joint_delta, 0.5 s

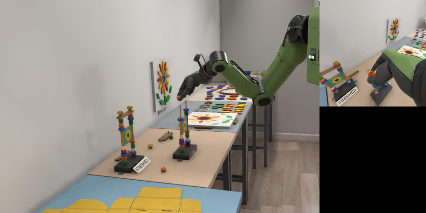R joints 9 38 129 -103 104, 500 -372 272, 61 6 -79, 10 -100 0, 9, tips 15 30 124, 15 63 125, 7 45 63, -10 43 56. Torso joints 773. Base. Camera 724 994 554, -10 -97 -22, -99 11 -6

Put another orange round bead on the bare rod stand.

R476514485528526491t501505499i501496499m500499504r500499503
